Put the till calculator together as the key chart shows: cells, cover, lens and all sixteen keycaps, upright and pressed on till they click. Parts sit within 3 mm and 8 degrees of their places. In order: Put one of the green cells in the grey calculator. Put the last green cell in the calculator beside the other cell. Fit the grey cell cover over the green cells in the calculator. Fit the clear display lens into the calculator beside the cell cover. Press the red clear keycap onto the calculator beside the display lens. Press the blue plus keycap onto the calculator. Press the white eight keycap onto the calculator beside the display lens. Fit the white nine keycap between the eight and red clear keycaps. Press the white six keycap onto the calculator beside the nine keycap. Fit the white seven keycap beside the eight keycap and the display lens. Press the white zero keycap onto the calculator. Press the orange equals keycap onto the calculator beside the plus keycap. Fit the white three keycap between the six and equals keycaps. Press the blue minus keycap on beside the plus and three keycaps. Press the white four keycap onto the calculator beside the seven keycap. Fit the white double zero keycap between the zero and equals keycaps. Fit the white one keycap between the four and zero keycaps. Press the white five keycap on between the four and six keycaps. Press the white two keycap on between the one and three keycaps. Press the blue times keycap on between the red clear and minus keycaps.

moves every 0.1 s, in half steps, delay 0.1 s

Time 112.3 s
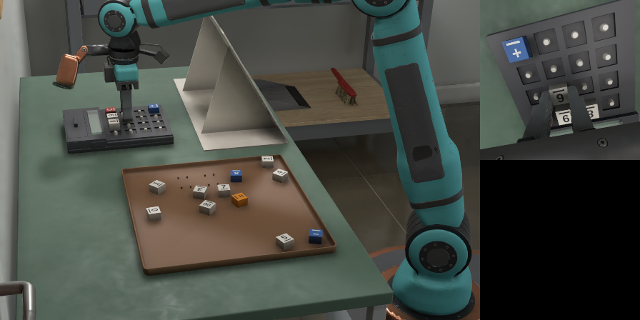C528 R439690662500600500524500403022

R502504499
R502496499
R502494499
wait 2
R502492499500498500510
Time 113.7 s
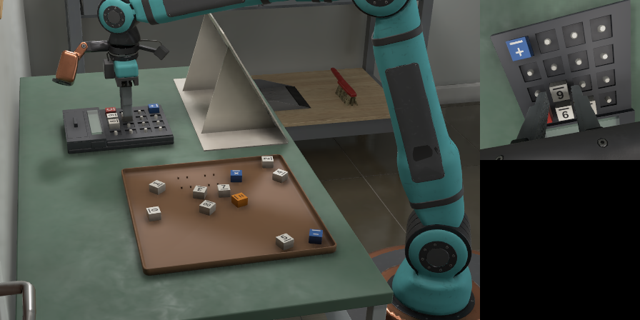C528 R440687662500600500525500403031

R543438445500502500500
R559444424500504500500
R572458405
R579470396500504500500
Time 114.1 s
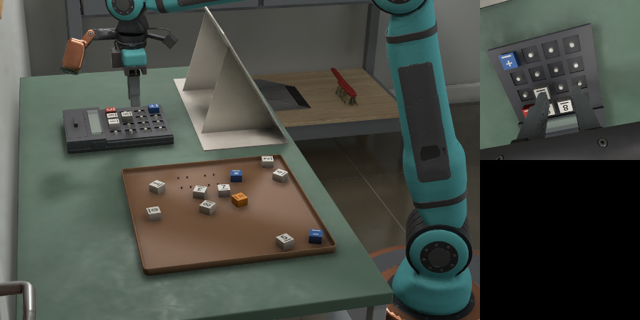C528 R447677653500600500523500403031

R583484392500504500500
R585492391
R586496390500504500500
R586498390498504500500
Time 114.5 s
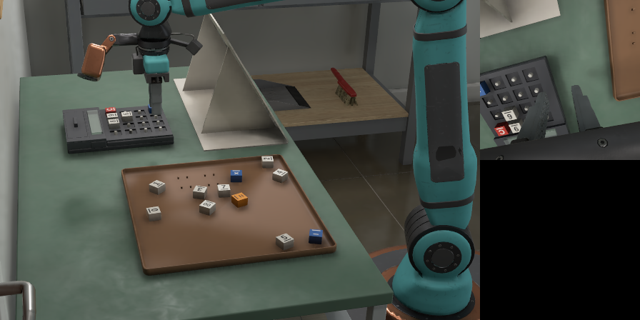C528 R462675632500600501521501402031

R585498391498506500500
R584498391
R583500390498504500500
R582506389498504500500
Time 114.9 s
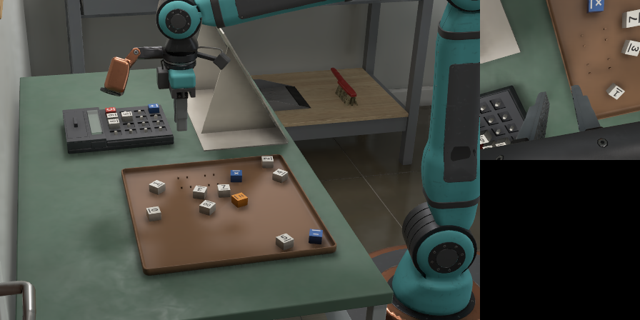C528 R475675616500600500519500402031

R581516395498504500500
R577526400500504500500
R568536412500504500500
R557546426
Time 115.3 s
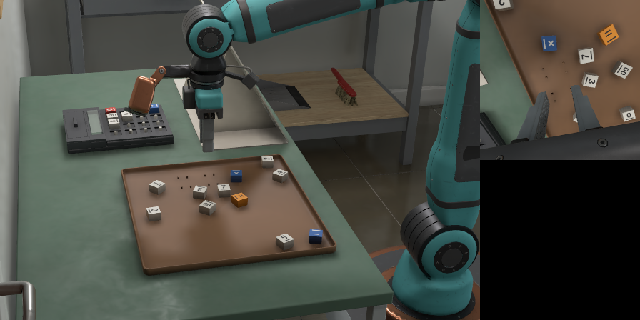C528 R490679596500600501516501401031

R541554446498502500500
R530558464
R515554480
R507548491
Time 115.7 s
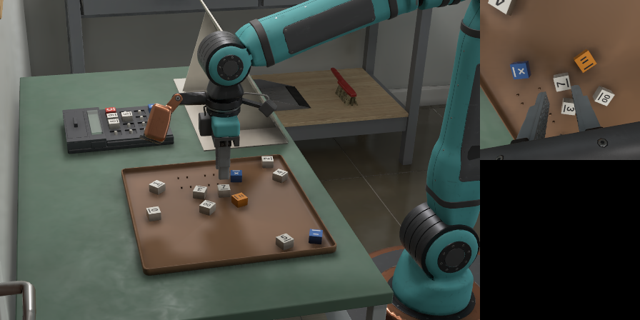C528 R496689588500600501515501401031

R502534498
R502524500
hold
R502504500
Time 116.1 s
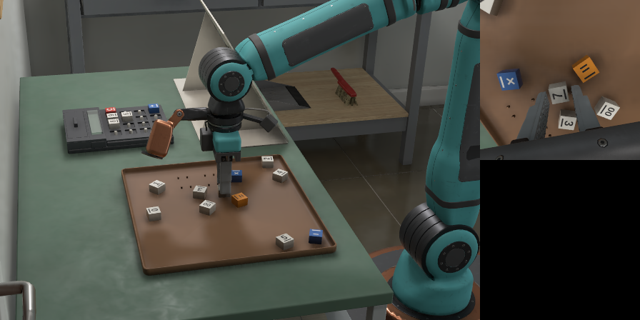C528 R496694588500600500515500401031

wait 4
R502498502
R501498504
hold
hold
